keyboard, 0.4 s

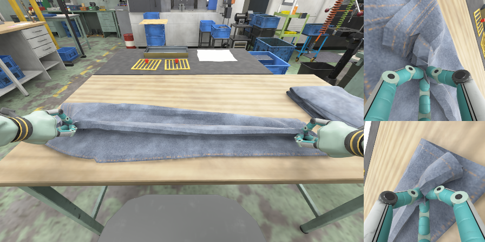R 404 351 330, 3 64 77, -2 77 -64, 4, tips 0 -10 144, 8 5 142, -9 5 143. L -399 349 373, 0 64 77, -1 -77 64, 3, tips 0 11 144, 7 -5 143, -8 -4 143. Base. Head 0 41. Camera 400, 0 66 75, 100 0 0

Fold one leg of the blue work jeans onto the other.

R> d1 f1 s1 z7 L> f2 s1 z9
